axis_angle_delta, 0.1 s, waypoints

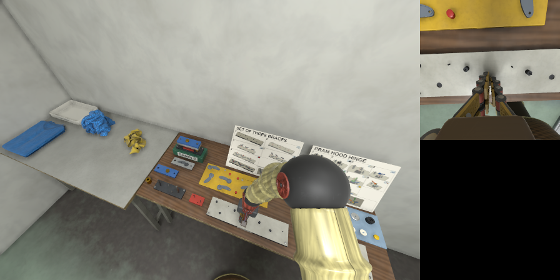R 374 275 40, -1 0 -100, 29 -96 0, 2. Base. Camera 39 244 975, 54 41 -73, 61 -79 0

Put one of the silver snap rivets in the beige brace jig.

position: 0.0 0.0 0.0; rotation: 0.05 -0.66 -0.75 0.9; gripper: 1.5
base: 0.0 0.0 0.0
